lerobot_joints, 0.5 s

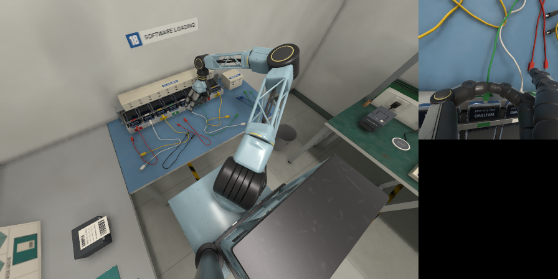R joints 65 72 68 93 -55 71 -77, 687 -237 854, -12 23 -97, -3 97 23, 0, tips 0 -12 159, 30 94 177, 0 7 161, -30 94 176. Torso joints 493. Base. Camera -4 164 1630, 44 -31 -85, -57 -82 0
{"j1.pos": 64.8, "j2.pos": 71.7, "j3.pos": 68.4, "j4.pos": 92.5, "j5.pos": -55.5, "j6.pos": 71.4, "j7.pos": -77.3, "grip.pos": 0, "thumb_x.pos": 0.0, "thumb_y.pos": -12.0, "thumb_z.pos": 158.8, "index_x.pos": 30.3, "index_y.pos": 94.4, "index_z.pos": 176.7, "middle_x.pos": 0.0, "middle_y.pos": 6.9, "middle_z.pos": 161.4, "ring_x.pos": -30.3, "ring_y.pos": 94.5, "ring_z.pos": 175.9, "t1.pos": 493.4, "forward.pos": 0.0, "left.pos": 0.0, "turn_left.pos": 0.0}

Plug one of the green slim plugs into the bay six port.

{"j1.pos": 63.5, "j2.pos": 72.7, "j3.pos": 68.8, "j4.pos": 90.1, "j5.pos": -56.0, "j6.pos": 72.9, "j7.pos": -78.3, "grip.pos": 0, "thumb_x.pos": 0.0, "thumb_y.pos": 4.0, "thumb_z.pos": 147.8, "index_x.pos": 30.3, "index_y.pos": 94.3, "index_z.pos": 176.9, "middle_x.pos": 0.0, "middle_y.pos": -18.1, "middle_z.pos": 143.5, "ring_x.pos": -30.3, "ring_y.pos": 94.3, "ring_z.pos": 176.0, "t1.pos": 494.4, "forward.pos": 0.1, "left.pos": 0.0, "turn_left.pos": 0.0}
